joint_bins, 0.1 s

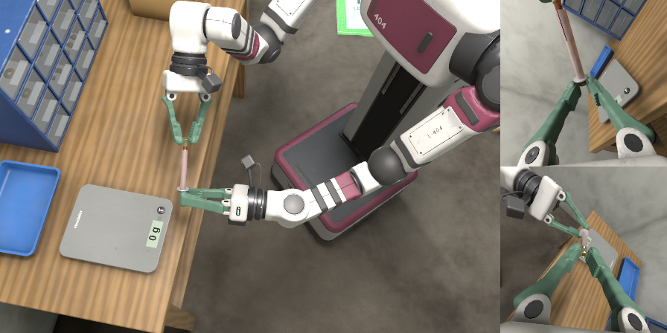R joints 43 3 111 36 -104 142, 561 -74 972, 49 59 -64, 87 -38 31, 10. L joints 26 -4 63 -89 31 37, 614 5 893, 76 -65 0, -42 -49 -77, 11. Torso joints 681. Camera 683 283 1722, -23 -29 -93, -83 56 3

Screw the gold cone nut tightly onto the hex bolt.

128 127 128 127 127 128 51 128 128 128 128 128 128 1 128
